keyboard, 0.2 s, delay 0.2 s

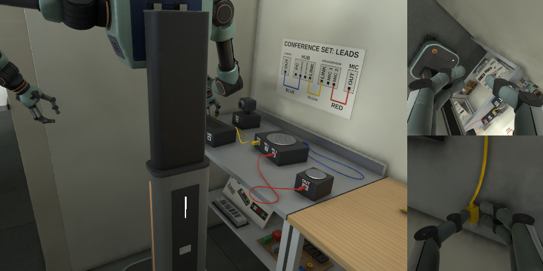R 79 583 1677, 29 91 29, -73 40 -56, 15, tips 0 -17 146, 12 15 147, -12 15 146. L -607 430 1190, 44 81 38, 26 -52 81, 30, tips 0 24 146, 12 -23 147, -12 -23 147. Base. Camera 608, 1 39 92, 100 -3 0

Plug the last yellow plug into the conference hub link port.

R> d4 f2 w4 k3 j5 x1
